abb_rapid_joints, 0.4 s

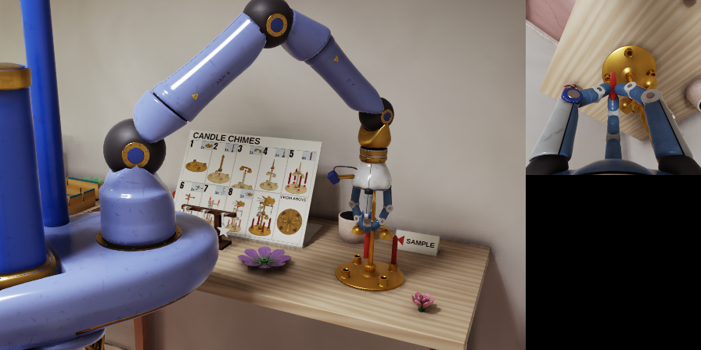R joints 19 42 11 91 -10 49 -44, 559 -97 151, -1 0 -100, 77 64 -1, 8, tips 0 -12 146, 10 5 146, -10 6 146. Torso joints 584. Base. Camera -286 -985 598, 52 81 -27, 85 -53 1
MoveAbsJ [18.5,41.6,10.8,91.4,-9.9,48.7,-43.5], vmax, fine, tool0;
g_MoveTo 7.6;
Set_thumb [0.0,-12.3,145.7];
Set_index [9.8,5.5,145.7];
Set_middle [-10.4,5.8,145.8];
Set_torso [584.2];
Set_base [0.0,0.0,0.0];

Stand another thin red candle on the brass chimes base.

MoveAbsJ [21.5,49.7,12.8,83.0,-13.6,49.0,-56.5], vmax, fine, tool0;
g_MoveTo 0.0;
Set_thumb [0.0,-5.0,142.8];
Set_index [0.5,0.1,140.2];
Set_middle [-0.6,0.0,140.2];
